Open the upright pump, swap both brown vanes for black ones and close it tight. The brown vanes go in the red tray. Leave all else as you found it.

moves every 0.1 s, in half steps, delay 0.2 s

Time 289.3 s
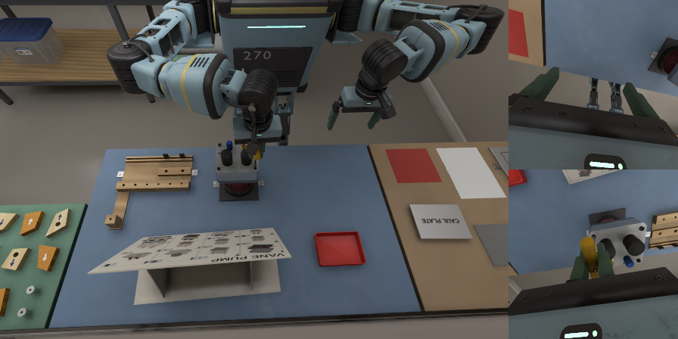C558 R503648347500600500401500490015e431600375 L571644370499600500400499494110e639593408

hold
R500502500500506500500
R500498500500510500500e502490500
R500490500
R500480500500504500500
R500466500500506500500
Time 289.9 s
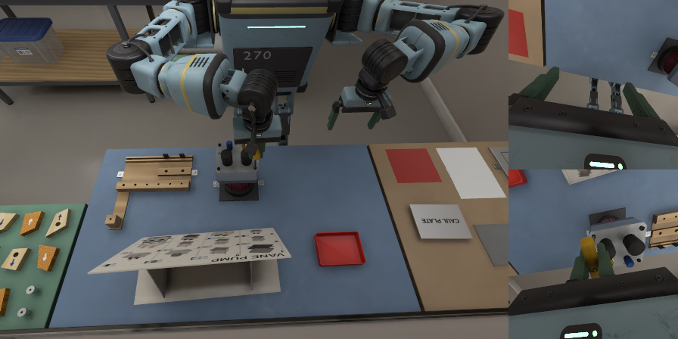C558 R503648347501600500400501492015e431600375 L571644370499600500400499494110e639593408

R500456500500510500500
R498446500500518500500
R492444501502526500500
R482456502500544500500
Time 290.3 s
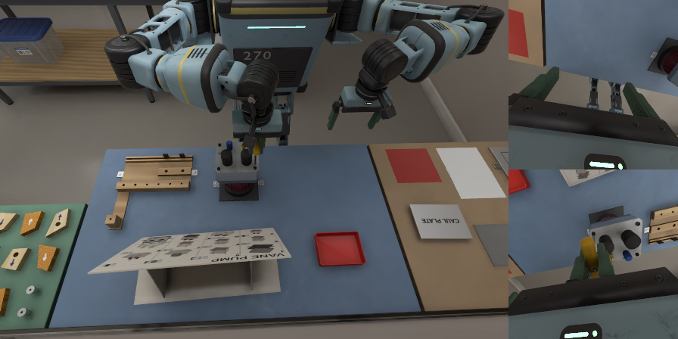C558 R503642346501600500400501497015e431596376 L571644370499600500400499494110e639593408

R470476500500564500500e476478513
R458490498500582500500e464486515
R450496499500596498500e457490516
R447502501502602500500e455494518
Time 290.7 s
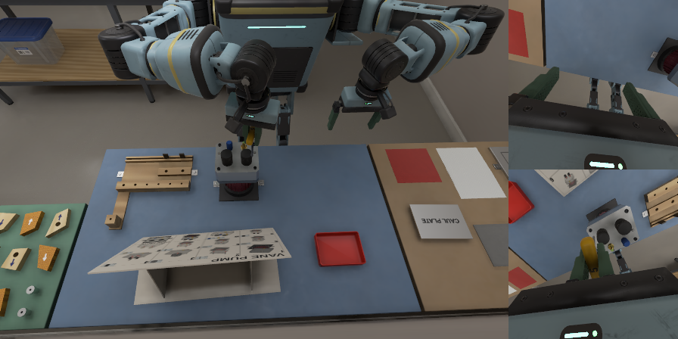C558 R498633346500600500407500536015e427590379 L571644370499600500400499494110e639593408

R448500499500604500500e457492520
R448500499500604500500e459494521
R448502499500604500500e459494523
R452508499500598500500e463494521
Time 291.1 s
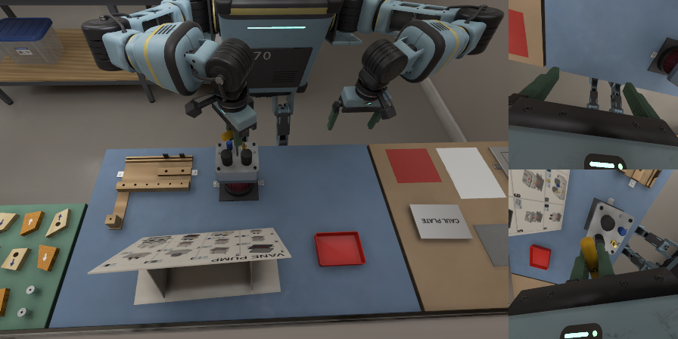C558 R487633346500600500457500590015e418589383 L571644370499600500400499494110e639593408

R462516499500584500500
R476532499500566500500
R486542498500550498500
R494546499500534498500
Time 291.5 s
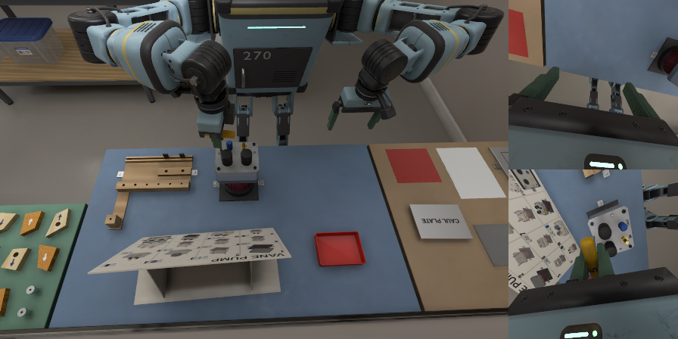C558 R477635346500600500523500597015e411590386 L571644370499600500400499494110e639593408

R498538500500524500500
R500522500
R502508500500504500500
hold
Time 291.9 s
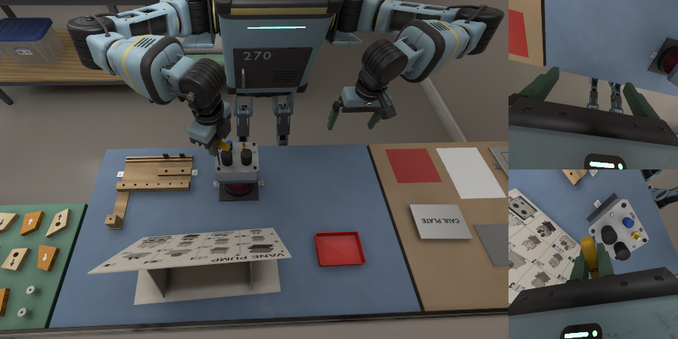C558 R476644346500600500545500589015e410593386 L571644370499600500400499494110e639593408

hold
R500500500500500500500
hold
R500502500
R495508503
R491514505
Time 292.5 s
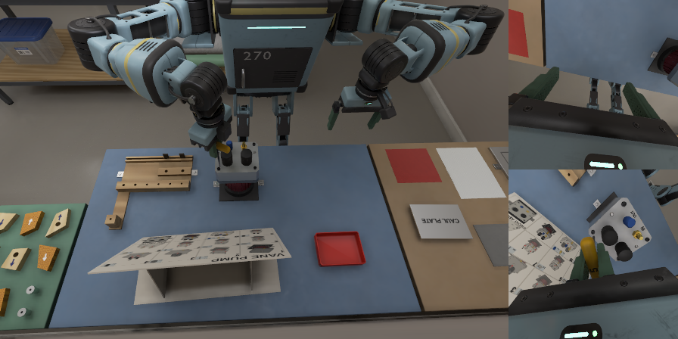C558 R476644346500600500546500589015e410593386 L571644370499600500400499494110e639593408

R492514503
R496512499500498500500
R500510500500488500500e500500500
R500508500500474500500e502496500
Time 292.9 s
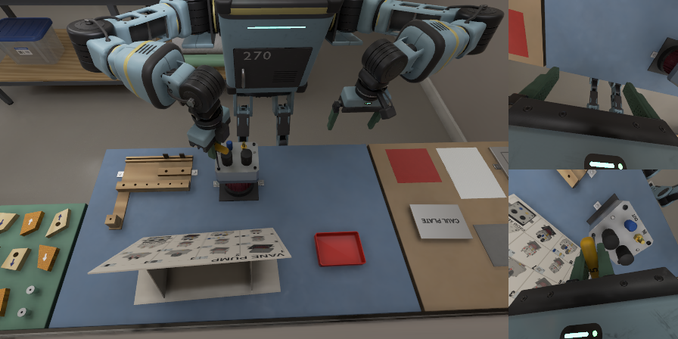C558 R475647347500600500546500589015e408594386 L571644370499600500400499494110e639593408

R500506498500450500500
R500508498500426500500
R501508496500406502500
R501508496502394502500e503510496
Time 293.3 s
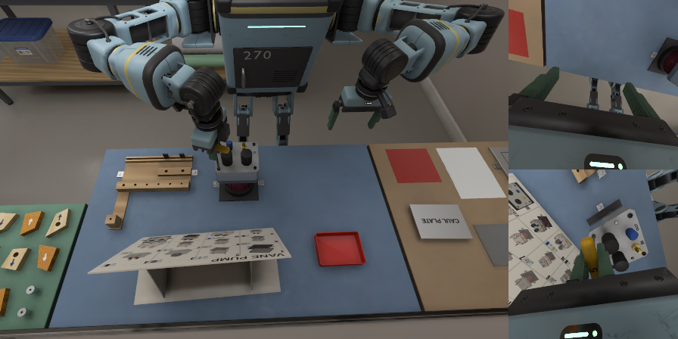C558 R475648346500600500520500598015e408594386 L571644371499600500400499494110e639593408

R503504496502388500500e503508496
R503504496500386500500
R502504498500384500500
R502504498500386500500e502506498
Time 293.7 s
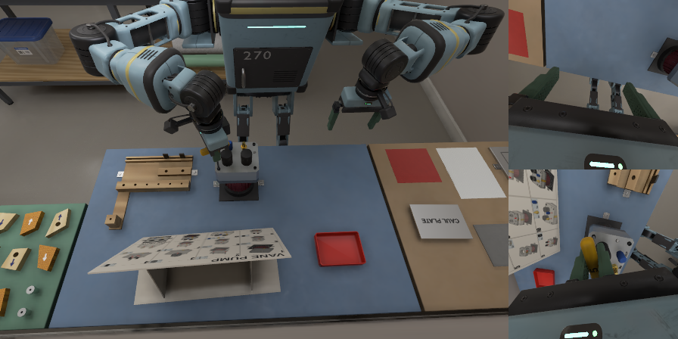C558 R475649346500600500437500578015e409597385 L571645370499600500400499494110e639593408

R504504499500394500500
R504504499500404500500
R502504500500428500500
R502504500500452500500
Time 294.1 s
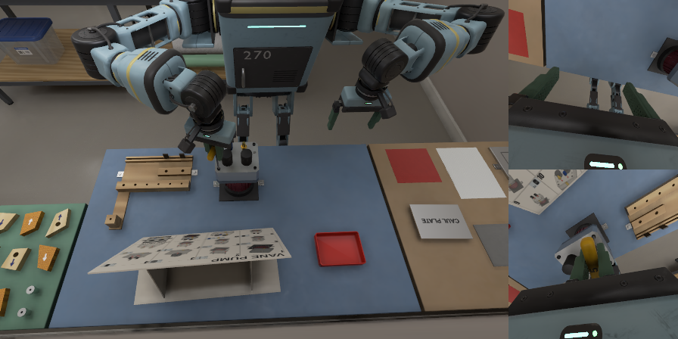C558 R476649345500600500401500511015e409599385 L571644370499600500400499494110e639593408

R502504500500476500500
hold
hold
R500502500500500500500
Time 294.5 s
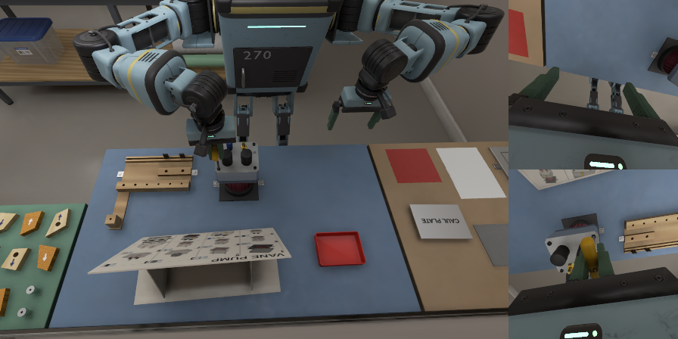C558 R476649345500600500401500488015e409600385 L571644370499600500400499494110e639593408

R500498500
R500490500e502488500
R500480500
R500468500
R498462500500504500500
R482466496500514500500
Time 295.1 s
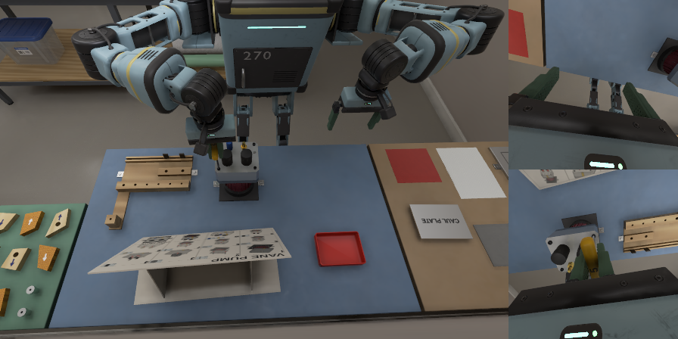C558 R476647345500600500401500488015e409598385 L571644370499600500400499494110e639593408

R463476489500526500500
R436488481500544500500
R413500474500562500500e458498531
R395506468500574500500
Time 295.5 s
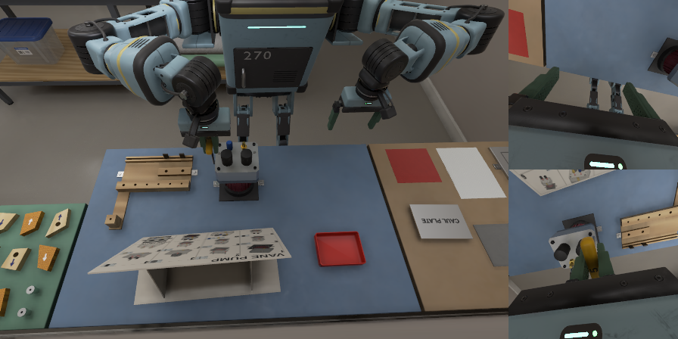C558 R472640344500600500400500498015e408596386 L571644370499600500400499494110e639593408

R387506467500580500500
R384508466500582500500
R384512466500580500500
R385522466500574500500e472508525
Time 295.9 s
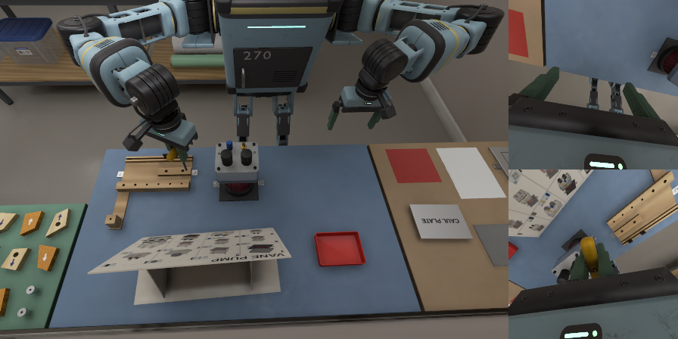C558 R451640338500600500412500548015e398597393 L571644370499600500400499494110e639593408

R388530465500568500500e479508519
R390538465498560500500e484514512
R394548465498550502500
R399562468500540502500
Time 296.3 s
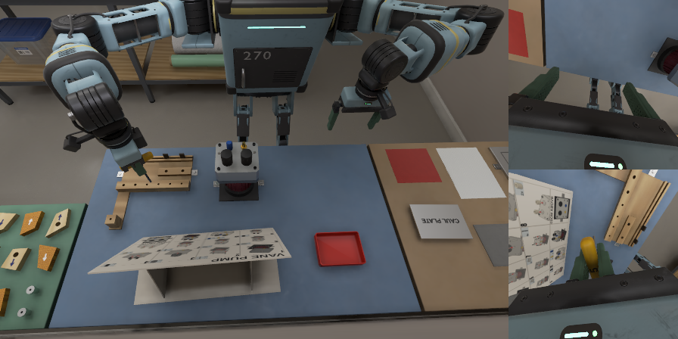C558 R426645330501600501452500588015e392599399 L571644370499600500400499494110e639593408

R407570469500532500500
R409574470500528500500
R415574472500524502500
R438574479498516502500
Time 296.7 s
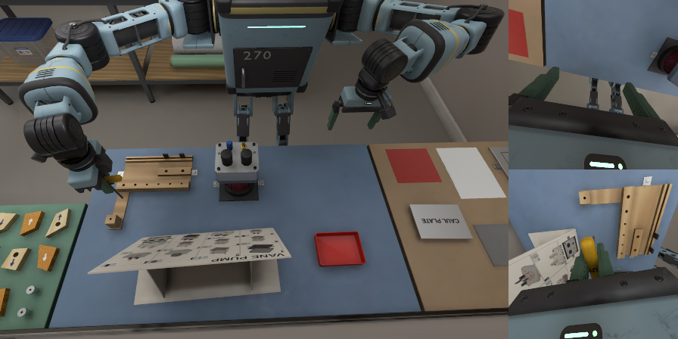C558 R404657323501600500482500598015e391605399 L571644370499600500400499494110e639593408

R462570485498510502500
R483556492e510518487
R497540495500500500500
R502520498
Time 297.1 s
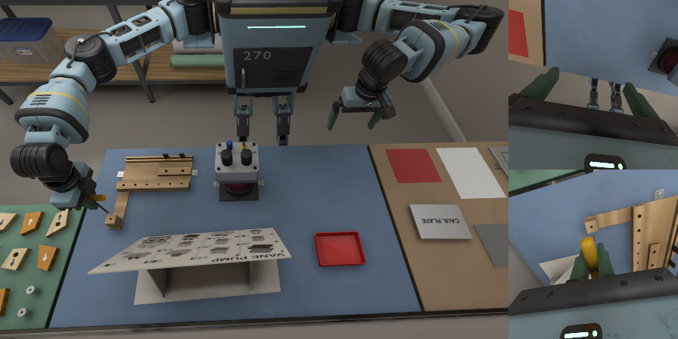C558 R390673319500600500496500600015e394612396 L571644370499600500400499494110e639593408

R502508500
hold
hold
hold
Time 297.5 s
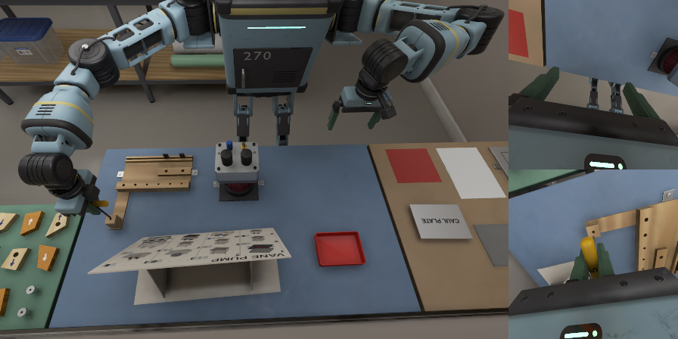C558 R389678318500600500496500600015e395613395 L571644370499600500400499494110e639593408

R496506499
R490512499
R492514499
R498510500
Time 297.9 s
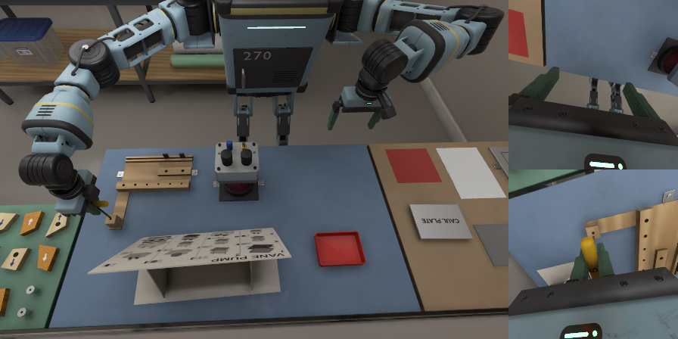C558 R389679319500600500496500600015e395613395 L571644370499600500400499494110e639593408

R500508500
R500506500
R500506500
R500506500
